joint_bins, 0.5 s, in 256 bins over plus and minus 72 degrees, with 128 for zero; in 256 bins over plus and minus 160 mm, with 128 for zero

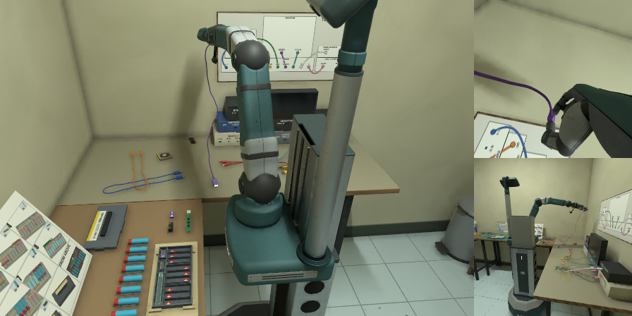R joints 80 16 81 3 -62, 159 -702 1329, -40 -82 -42, 80 -53 27, 7, tips 17 31 106, 18 62 108, 7 45 63. Torso joints 606. Base. Camera 212 767 1633, -10 -85 -51, -99 10 2

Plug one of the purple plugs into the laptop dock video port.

128 128 128 128 127 0 128 128 128 128 128 128 128 128 128 128 128 128 128
